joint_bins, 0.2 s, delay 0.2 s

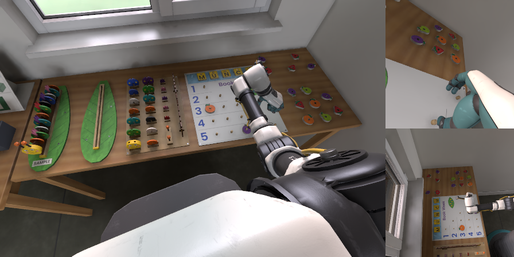R joints 19 23 68 -13 -101 108, 389 -520 824, 0 0 -100, -49 -87 0, 55, tips 15 12 124, 24 82 125, 7 82 125, -10 40 66, -21 39 60. Torso joints 411. Base. Camera 57 -29 1497, 46 -18 -87, -36 -93 0

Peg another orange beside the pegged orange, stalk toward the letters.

117 150 118 151 150 122 146 128 128 128 128 128 128 128 128 128 128 128 128 128 128 128 128 128 128 128
